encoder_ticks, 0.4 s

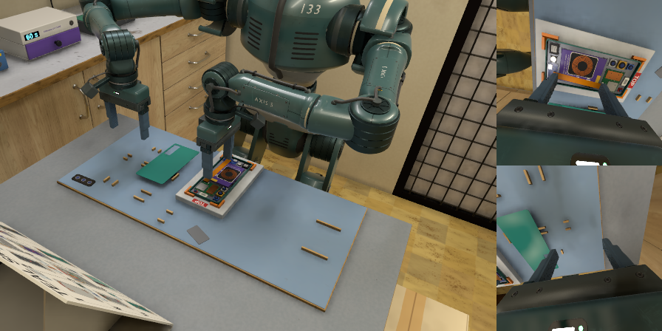R joints 68 64 -72 121 -98 94 54, 380 -264 70, -1 0 -100, 2 -100 0, 84. L joints 80 13 -90 105 80 -91 2, 360 -22 51, 1 0 -100, 100 0 1, 78. Torso joints 438. Base. Camera 996 342 616, -72 -33 -61, -46 88 8
2827,2777,1230,3427,928,3114,2664,84,2959,2194,1025,3247,2956,1017,2074,78,438,0,0,2048

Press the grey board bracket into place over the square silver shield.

2827,2777,1230,3426,928,3114,2664,84,2971,2220,1036,3172,2970,1023,1910,34,438,0,0,2048
